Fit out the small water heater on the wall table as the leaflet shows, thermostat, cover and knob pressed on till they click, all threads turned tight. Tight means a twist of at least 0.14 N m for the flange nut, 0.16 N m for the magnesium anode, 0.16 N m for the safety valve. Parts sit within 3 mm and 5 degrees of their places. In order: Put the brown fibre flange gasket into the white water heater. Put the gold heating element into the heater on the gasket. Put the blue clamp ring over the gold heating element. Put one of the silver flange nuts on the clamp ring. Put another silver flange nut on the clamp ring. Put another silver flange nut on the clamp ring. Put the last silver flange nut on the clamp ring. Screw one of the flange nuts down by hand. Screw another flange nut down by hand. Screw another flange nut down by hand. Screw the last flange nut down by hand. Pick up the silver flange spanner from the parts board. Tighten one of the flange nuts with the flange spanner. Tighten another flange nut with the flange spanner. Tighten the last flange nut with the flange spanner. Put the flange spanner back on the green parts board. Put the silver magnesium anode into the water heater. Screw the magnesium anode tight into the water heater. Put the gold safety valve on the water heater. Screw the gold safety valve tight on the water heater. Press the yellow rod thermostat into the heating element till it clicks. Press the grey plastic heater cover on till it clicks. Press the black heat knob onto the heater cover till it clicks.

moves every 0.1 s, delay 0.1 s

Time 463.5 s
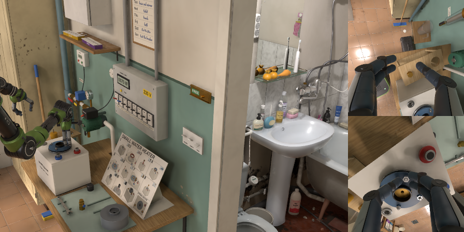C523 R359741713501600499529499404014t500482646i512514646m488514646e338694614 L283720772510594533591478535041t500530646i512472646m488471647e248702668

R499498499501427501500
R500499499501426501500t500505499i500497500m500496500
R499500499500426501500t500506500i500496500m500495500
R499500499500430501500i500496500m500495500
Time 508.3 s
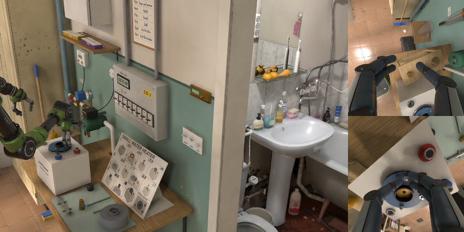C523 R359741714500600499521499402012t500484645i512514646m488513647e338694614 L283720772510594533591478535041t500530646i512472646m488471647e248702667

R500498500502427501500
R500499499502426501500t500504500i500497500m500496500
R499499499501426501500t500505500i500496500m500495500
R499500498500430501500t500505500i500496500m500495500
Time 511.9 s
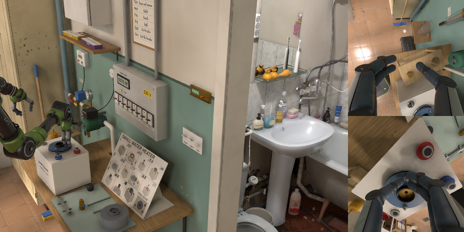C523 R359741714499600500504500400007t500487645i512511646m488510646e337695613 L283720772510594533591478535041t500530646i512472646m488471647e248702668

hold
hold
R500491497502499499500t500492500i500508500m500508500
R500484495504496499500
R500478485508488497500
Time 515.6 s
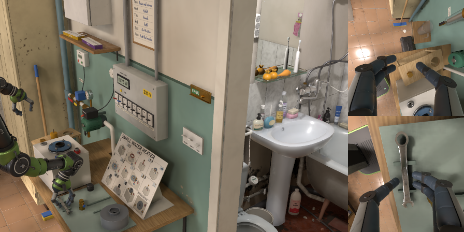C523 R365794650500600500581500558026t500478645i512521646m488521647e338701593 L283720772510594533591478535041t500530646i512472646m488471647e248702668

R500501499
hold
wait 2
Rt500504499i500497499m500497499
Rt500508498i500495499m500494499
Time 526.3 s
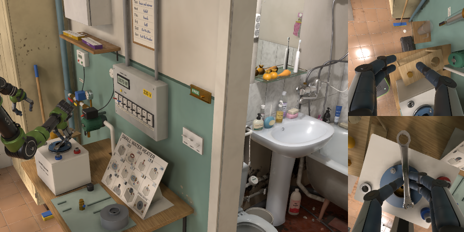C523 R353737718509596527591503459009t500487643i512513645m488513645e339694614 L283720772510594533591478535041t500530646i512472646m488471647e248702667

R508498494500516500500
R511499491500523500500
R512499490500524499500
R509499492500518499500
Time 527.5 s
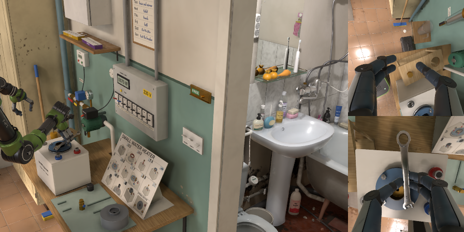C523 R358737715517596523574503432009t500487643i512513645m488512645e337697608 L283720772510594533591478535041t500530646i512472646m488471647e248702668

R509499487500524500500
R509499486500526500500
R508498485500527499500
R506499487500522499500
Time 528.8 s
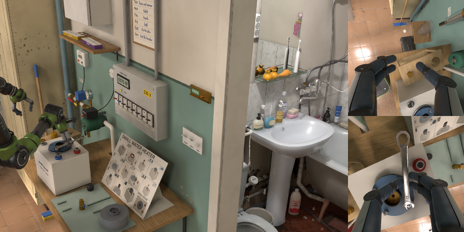C523 R362737708526596512533503406009t500487643i512513645m488512645e333700602 L283720772510594533591478535041t500530646i512472646m488471647e248702668

R502499484500525500500
R502499484500524500500
R501499488500518500500
hold
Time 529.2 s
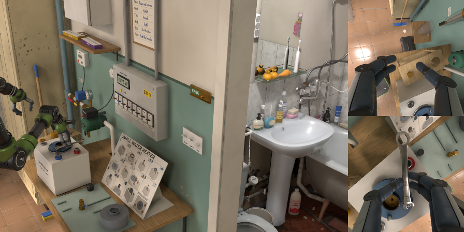C523 R363737704528596505507503400009t500487644i512513645m488512645e332700600 L283720772510594533591478535041t500530646i512472646m488471647e248702667

hold
hold
hold
hold
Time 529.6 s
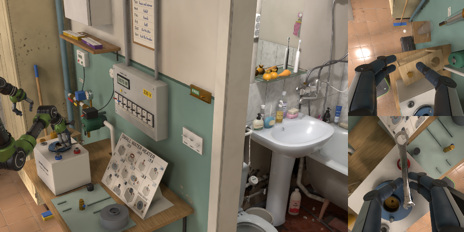C523 R363737702528596502498503400009t500487644i512512645m488512645e331700599 L283720772510594533591478535041t500530646i512472646m488471647e248702667

R501499499500497500500
R501499500500495500500
R502499501
R504498501
R508496501
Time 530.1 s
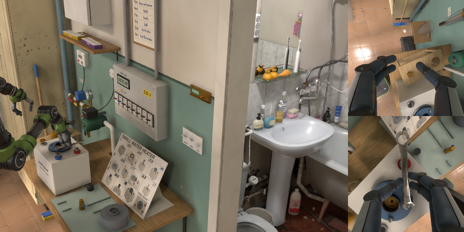C523 R363737703528596503501503400009t500487644i512513645m488512645e332700599 L283720772510594533591478535041t500530646i512472646m488471647e248702667

R511494502501497500500
R512492507502491500500
R510491512503484501500
R506493516503479501500
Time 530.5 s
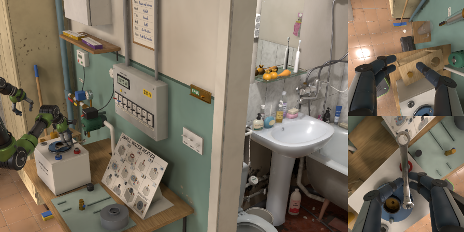C523 R366736704528596505505503400009t500487644i512513645m488512645e333700600 L283720772511594533591478535041t500530646i512472646m488471647e248702668

R501495517503476502500
R497497518504475502500
R495498517504474503500
R493500516504475503500
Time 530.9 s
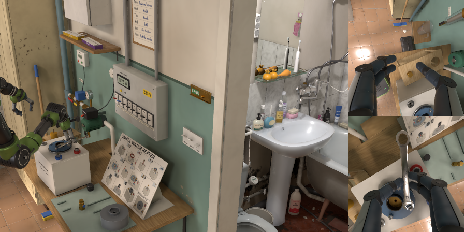C523 R367735710524596514529507404009t500487644i512513645m488512645e335699603 L283720772510594533591478535041t500530646i512472646m488471647e248702668

R493500516503475504500t500511496i500493497m500491497
R492501516502475504500
R493501515502476504500
R494501511502482503500
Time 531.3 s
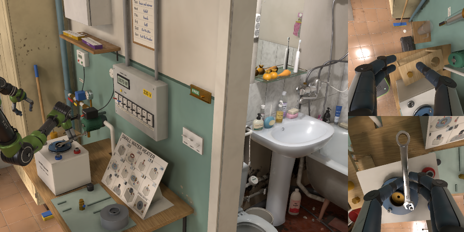C523 R364735715516596522554511416009t500487644i512513645m488513646e338697607 L283720772510594533591478535041t500530646i512472646m488471647e248702667

hold
hold
R500499499500499501500
R500499498
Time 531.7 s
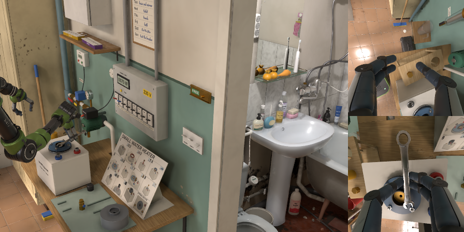C523 R362736719509596526566514426009t500488644i512513645m488513646e340696610 L283720772510594533591478535041t500530646i512472646m488471647e248702667

hold
hold
hold
R498501498500498501500
R496503497499495502500
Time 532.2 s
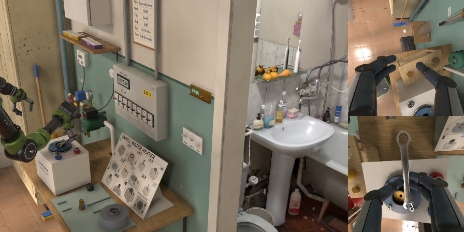C523 R362736719509596526566514426009t500488644i512513645m488513646e340696610 L283720772510594533591478535041t500530646i512472646m488471647e248702667

R495504496
R496503495
R496501496500496499500
R495499498500495498500
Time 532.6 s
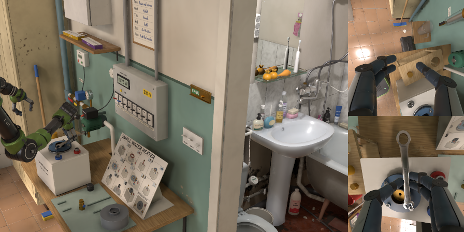C523 R361737718506597525569514429009t500488644i512513645m488513646e340696611 L283720772510594533591478535041t500530646i512472646m488471647e248702667

R494498500500493498500
R493498502499493498500
R493498503499492498500
R493498503499491497500
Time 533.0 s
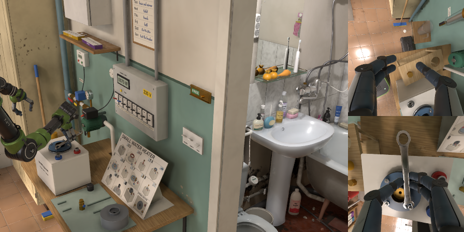C523 R359737718507597525574512434009t500488644i512513645m488513646e340695611 L283720772510594533591478535041t500530646i512472646m488471647e248702667

R493498503500490497500
R493498502500490497500
R493498502500489497500
R493498501499489497500
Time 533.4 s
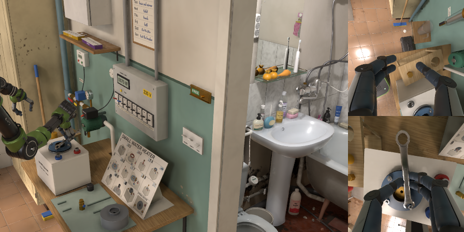C523 R357737720507596525581509442009t500488644i512513645m488513646e340694613 L283720772510594533591478535041t500530646i512472646m488471647e248702667

R492498501499489497500
R492499501499490497500
R493499500500490497500
R493500498500491497500
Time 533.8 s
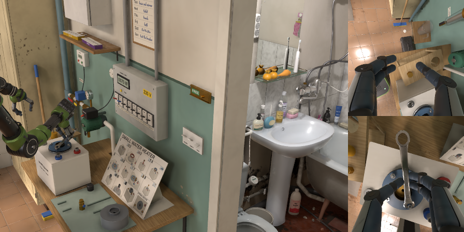C523 R355737721508596525588506452009t500488644i512513645m488513646e340693615 L283720772510594533591478535041t500530646i512472646m488471647e248702667

hold
R497499497i500492497m500489495
hold
hold
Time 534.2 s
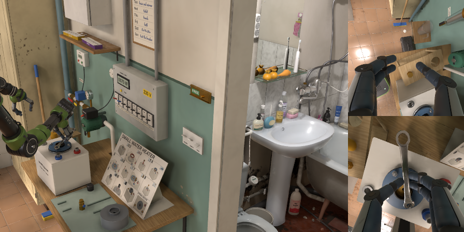C523 R353737720508596526591504458009t500488644i512513645m488513646e339693616 L283720772510594533591478535041t500530646i512472646m488471647e248702667

hold
R499501494
R499502491
R499502491
hold
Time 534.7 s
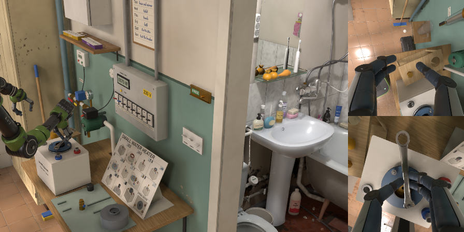C523 R353737719508596526591504458009t500488644i512513645m488513646e339694615 L283720772510594533591478535041t500530646i512472646m488471647e248702667

R500499496
hold
hold
hold
R503499497500507500500
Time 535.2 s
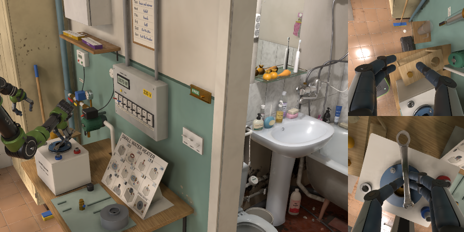C523 R353737718508596526591504458009t500487644i512513645m488513646e339694614 L283720772510594533591478535041t500530646i512472646m488471647e248702667

R506499495500512500500
R506499495500512500500
hold
hold
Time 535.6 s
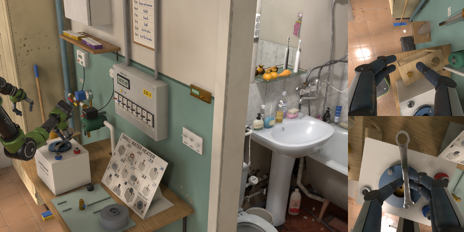C523 R354737717511596525586504449009t500487644i512513645m488513646e338695612 L283720772510594533591478535041t500530646i512472646m488471647e248702667

hold
hold
R505499495500509500500
R508499492500516500500
R508499492500515500500
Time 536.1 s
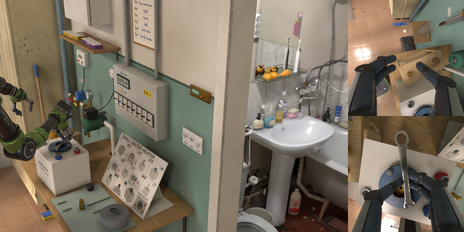C523 R355737717511596524584504446009t500487644i512513645m488513646e338695612 L283720772510594533591478535041t500530646i512472646m488471647e248702667

hold
hold
hold
hold
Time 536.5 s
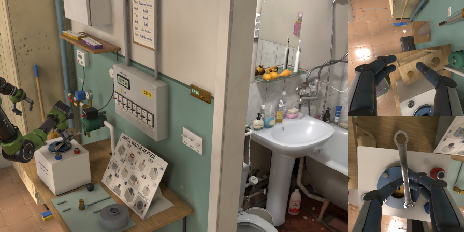C523 R356737716514596523577504436009t500487644i512512645m488512646e337696610 L283720772510594533591478535041t500530646i512472646m488471647e248702667

R505499494500509500500
R508499491500516500500
R508499491500515499500
R505499493500510499500
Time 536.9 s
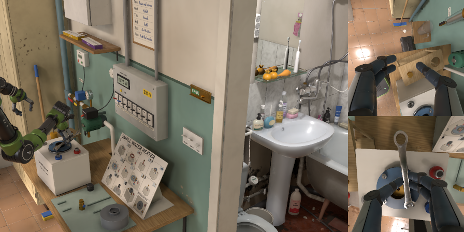C523 R357737715516596522572504431009t500487644i512512645m488512646e337697608 L283720772510594533591478535041t500530646i512472646m488471647e248702667

Ri500494498m500491496
hold
hold
hold
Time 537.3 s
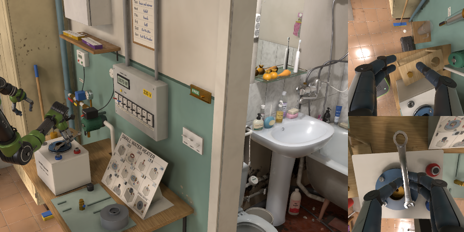C523 R358737714518596520566503425009t500487644i512512645m488512646e336697607 L283720772510594533591478535041t500530646i512472646m488471647e248702667

R500500498500496500500
R499500500500492500500
R499499502500492500500
R501498503
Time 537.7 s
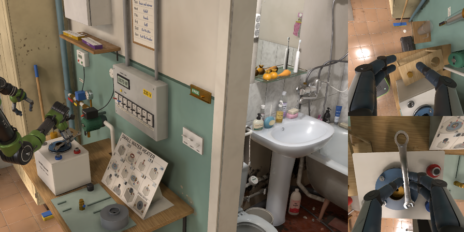C523 R358737715517596521569503428009t500487644i512513645m488512646e336697607 L283720772510594533591478535041t500530646i512472646m488471647e248702667

R503496505
R505494507
R505492507
R504490505
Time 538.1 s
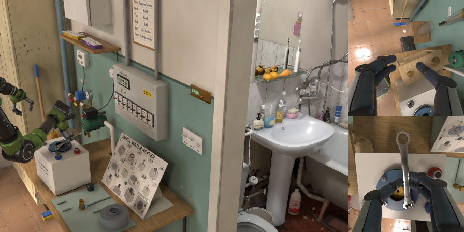C523 R359736716517596521571503430009t500487644i512513646m488512646e337696609 L283720772510594533591478535041t500530646i512472646m488471647e248702667

R502484503500500501500
R502478506501501502500
R505477519501502503500
R508481533502503504500
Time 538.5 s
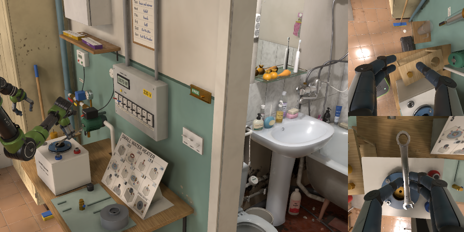C523 R360732719515596522571504430009t500487644i512513646m488513646e338695612 L283720772510594533591478535041t500530646i512472646m488471647e248702667

R511488545502504505500
R513494550503504506500
R512500546502504506500
R510506538502503505500
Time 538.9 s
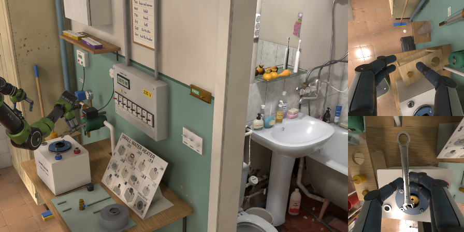C523 R363728733511597523568510427009t500487644i512513646m488513646e342688624 L283720772510594533591478535041t500530646i512472646m488471647e248702667

R507511526502502503500
R504514516502502502500
R502515507
R501515502
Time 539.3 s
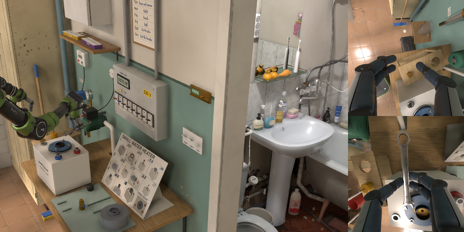C523 R365732742508597524565513426009t500487644i512513646m488513646e345681633 L283720772510594533591478535041t500530646i512472646m488471647e248702667

R500511499
R500506498
hold
hold
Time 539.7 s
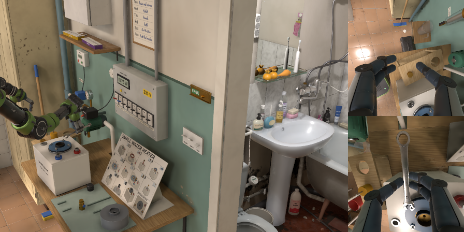C523 R365736743508597524565514425009t500487644i512513646m488513646e346681633 L283720772510594533591478535041t500530646i512472646m488471647e248702667

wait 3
R499501498502498499500
R498503497503497498500
R497503495
R497502494
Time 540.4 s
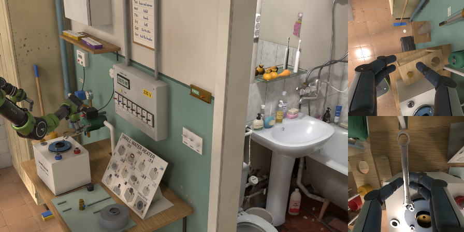C523 R365736743508596526566514426009t500487644i512513646m488513646e345681633 L283720772510594533591478535041t500530646i512472646m488471647e248702667

R496500496500497499500
R495500498500495498500
R494498501500494498500
R493498502500493498500
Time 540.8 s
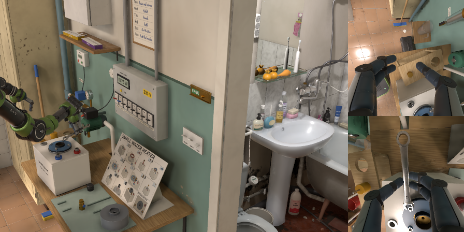C523 R364737742509596527569514429009t500487644i512513646m488513646e345682631 L283720772510594533591478535041t500530646i512472646m488471647e248702667

R493498503499492497500
R493498502499490497500
R493498502499490497500
R493498502499490497500
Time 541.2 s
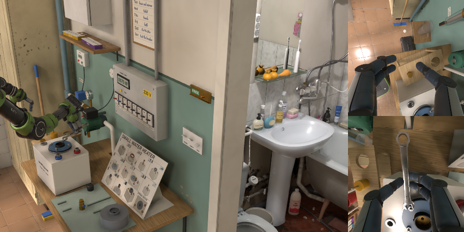C523 R362737743510596527575511435009t500487644i512513646m488513646e345681633 L283720772510594533591478535041t500530646i512472646m488471647e248702667

R493497502499490497500
R493498502499490497500
R493498502500489497500
R493498502500489497500
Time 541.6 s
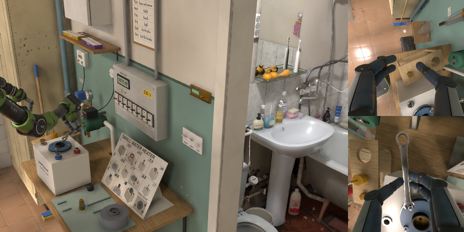C523 R359737744510596527582508444009t500487644i512513646m488513646e344679636 L283720772510594533591478535041t500530646i512472646m488471647e248702667

R493499499500490497500
R493499497499491497500
hold
hold
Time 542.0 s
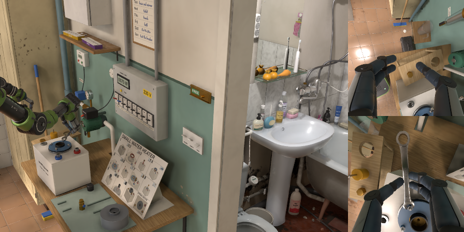C523 R357737745510596528588505453009t500487644i512513646m488513646e344677637 L283720772510594533591478535041t500530646i512472646m488471647e248702667

R499499498
hold
hold
R499500494
R499501491
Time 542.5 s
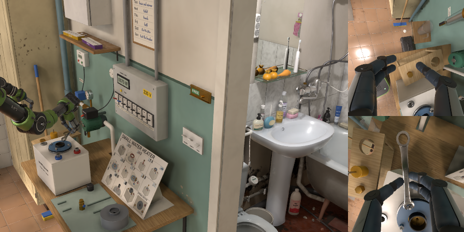C523 R356737745510596528590503456009t500487644i512513646m488513646e344677638 L283720772510594533591478535041t500530646i512472646m488471647e248702667

R499501490
hold
Rt500511495i500492497m500491497
R500499498
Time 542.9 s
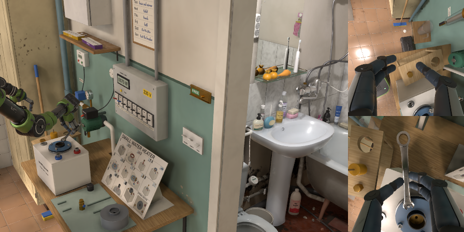C523 R356737743510596528590503456009t500487644i512513646m488513646e344679636 L283720772510594533591478535041t500530646i512472646m488471647e248702667

hold
hold
hold
R504499496501508500500
R508499493501516500500
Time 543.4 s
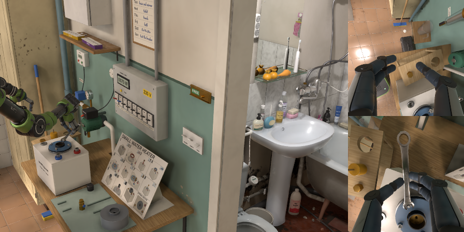C523 R356737743510596527590503456009t500488644i512514646m488513646e344679636 L283720772510594533591478535041t500530646i512472646m488471647e248702667

R511499490500523500500
R511499489500524500500
R508499492500518500500
R504499494
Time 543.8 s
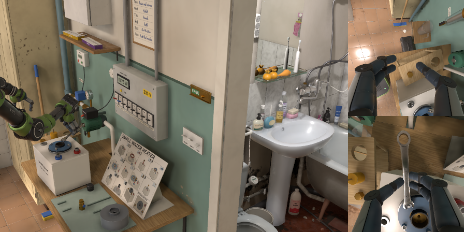C523 R359737741515596525579503439009t500488644i512514646m488513646e342683632 L283720772510594533591478535041t500530646i512472646m488471647e248702667

hold
hold
R500499498
hold
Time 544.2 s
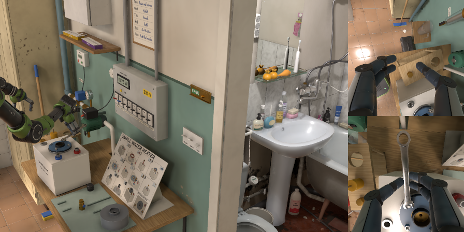C523 R360737740517596524573504432009t500488644i512514646m488513646e341684630 L283720772510594533591478535041t500530646i512472646m488471647e248702667

R502499496500504500500
R505499493500512500500
R507499489500520500500
R509499487500525499500
R507498488501522499500
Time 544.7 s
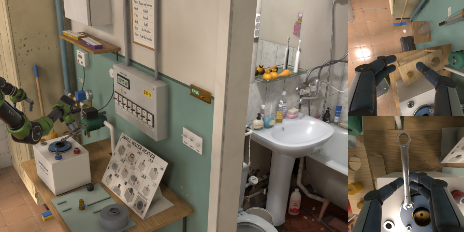C523 R362737739520596522566503425009t500488644i512514646m488513646e341685629 L283720772510594533591478535041t500530646i512472646m488471647e248702667

R504498491
hold
R501499497500502500500
hold
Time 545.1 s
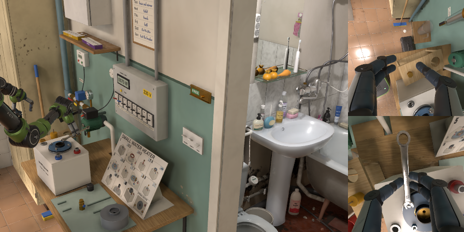C523 R363737736524595518551504414009t500488644i512513646m488513646e339688626 L283720772510594533591478535041t500530646i512472646m488471647e248702667

hold
R502499494500508500500
R504499489500517500500
R505499485500523500500
